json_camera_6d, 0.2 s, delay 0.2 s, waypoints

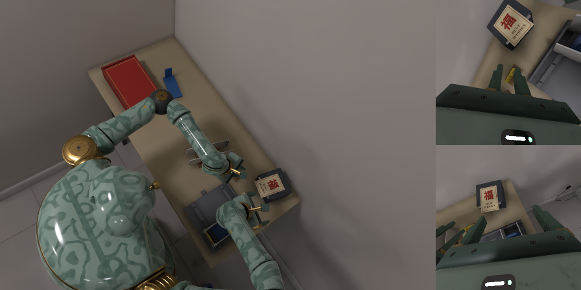R 152 233 1076, 55 8 83, 38 86 -33, 100. L 90 107 1181, 49 22 84, -56 82 12, 24. Base. Camera 1250, 14 -41 -90
{"right": {"position": [0.152, 0.233, 1.076], "rotation": [0.747, -0.499, -0.439, 0.380, 0.863, -0.334], "gripper": 0.100}, "left": {"position": [0.090, 0.107, 1.181], "rotation": [0.662, 0.533, -0.527, -0.564, 0.817, 0.118], "gripper": 0.024}, "base": [0.000, 0.000, 0.000]}

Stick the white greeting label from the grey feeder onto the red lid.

{"right": {"position": [0.223, 0.288, 1.051], "rotation": [0.740, -0.568, -0.360, 0.485, 0.822, -0.300], "gripper": 0.100}, "left": {"position": [0.108, 0.149, 1.176], "rotation": [0.514, 0.736, -0.441, -0.687, 0.661, 0.302], "gripper": 0.024}, "base": [0.000, 0.000, -0.001]}
